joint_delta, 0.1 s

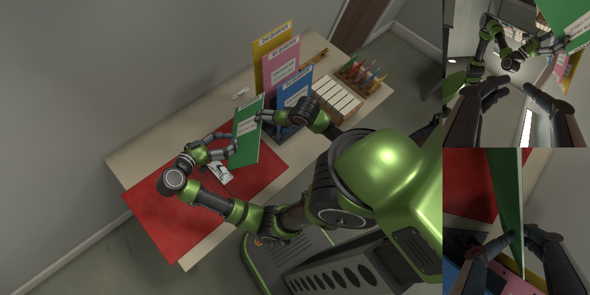R joints -38 -1 118 -16 -102 -14, 497 48 983, 69 42 -59, 27 60 75, 0, tips 0 -8 144, 12 7 146, -12 8 146. L joints 42 2 110 84 -104 -143, 405 246 1123, -12 -99 5, 93 -13 -34, 20, tips 0 19 145, 12 -18 146, -12 -18 146. Torso joints 679. Base. Camera 56 538 1922, 38 -28 -88, -50 -86 5

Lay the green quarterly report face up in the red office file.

R487505532460478446500t500528481i500477487m500476486 Lt500500500i500500500m500500500 B500500500
